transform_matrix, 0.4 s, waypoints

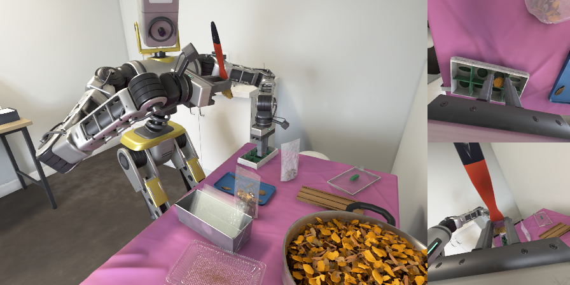R 443 -118 396, 6 100 -7, 96 -7 -25, 25. L 377 208 47, 0 0 -100, 1 -100 0, 23. Base. Camera 845 -591 520, -62 66 -42, 74 67 -4
right matrix: 0.259 0.964 0.059 0.443 0.054 -0.075 0.996 -0.118 0.964 -0.255 -0.071 0.396; gripper: 0.025
left matrix: 1.000 0.013 -0.002 0.377 0.013 -1.000 0.000 0.208 -0.002 0.000 -1.000 0.047; gripper: 0.023
base: 0.000 0.000 0.000

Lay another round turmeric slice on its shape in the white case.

right matrix: 0.255 0.965 0.057 0.443 0.055 -0.074 0.996 -0.119 0.965 -0.251 -0.072 0.396; gripper: 0.015
left matrix: 1.000 0.012 -0.002 0.376 0.012 -1.000 -0.002 0.207 -0.002 0.002 -1.000 0.043; gripper: 0.022
